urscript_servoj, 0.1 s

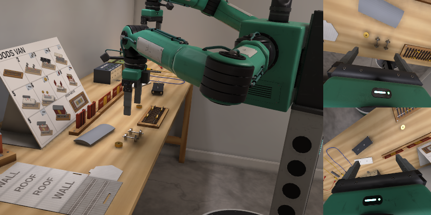R joints 110 14 -89 85 -71 97 -108, 574 16 267, 0 0 -100, 0 100 0, 110. L joints 86 100 -79 129 95 -94 47, 358 484 122, 0 0 -100, 30 -95 0, 110. Torso joints 594. Base. Camera -179 1354 463, 42 -85 -32, -88 -47 8
servoj([1.9129, 0.2482, -1.5581, 1.4836, -1.2478, 1.6930, -1.8833]) # right
rq_move(0) # right
servoj([1.4952, 1.7382, -1.3828, 2.2507, 1.6505, -1.6447, 0.8264]) # left
rq_move(0) # left
set_torso([0.594])
set_base([0.000, 0.000, 0.0000])

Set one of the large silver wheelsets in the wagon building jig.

servoj([1.4419, 1.7440, -1.4315, 2.2552, 1.5962, -1.5622, 0.8265]) # left
rq_move(84) # left
